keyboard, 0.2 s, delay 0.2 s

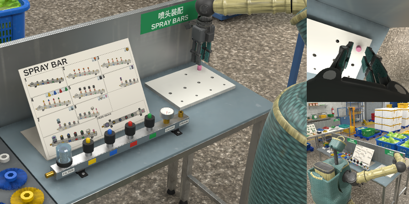R 239 978 1895, 0 100 0, 78 0 63, 36. Base. Camera 1050, 2 54 84, 100 -4 0

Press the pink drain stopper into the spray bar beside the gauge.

-
